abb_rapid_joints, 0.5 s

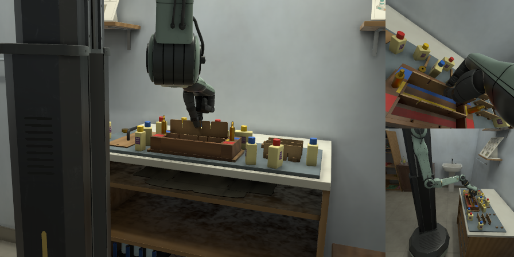R joints -91 1 97 -27 -61 38, 140 522 111, 10 10 -99, 51 85 14, 0, tips 19 48 149, 22 64 150, 8 54 76, -13 51 67. Torso joints 808. Base. Camera 113 -706 327, 1 98 -19, 100 0 3
MoveAbsJ [-91.4,0.5,96.7,-27.5,-60.9,37.6], vmax, fine, tool0;
g_MoveTo 0.0;
Set_thumb [19.3,47.6,148.6];
Set_index [22.1,64.0,150.2];
Set_middle [8.0,54.2,75.7];
Set_ring [-13.4,51.3,67.3];
Set_torso [808.4];
Set_base [0.0,0.0,0.0];

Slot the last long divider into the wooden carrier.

MoveAbsJ [-90.1,0.1,95.4,-25.5,-58.4,37.6], vmax, fine, tool0;
Set_thumb [21.2,60.5,144.4];
Set_index [24.3,50.9,145.4];
Set_middle [8.0,53.3,76.2];
Set_ring [-13.3,50.5,67.7];
Set_base [0.1,0.0,0.0];
